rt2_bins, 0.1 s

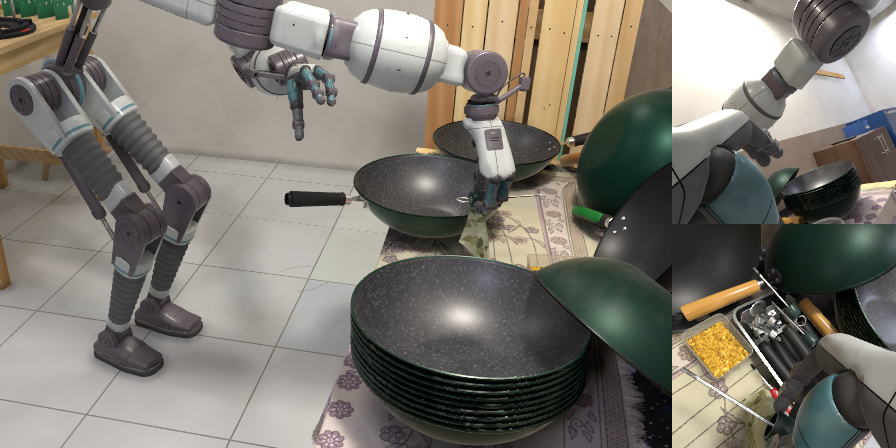R 981 -77 733, -23 35 -91, 56 -72 -42, 25, tips 22 33 153, 30 79 155, 6 79 155. L 581 -52 828, 47 -63 -62, -58 32 -75, 119, tips 22 14 152, 30 -130 153, 6 -131 154. Base. Camera 1251 -1411 1347, -36 81 -46, 91 42 2

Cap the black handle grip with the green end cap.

0 128 128 128 128 128 128 232 128 128 128 128 128 128 128 128 128 128 128 128 128 128 128 0 128 128 128 128 128 128 128 128 128 128 128 128
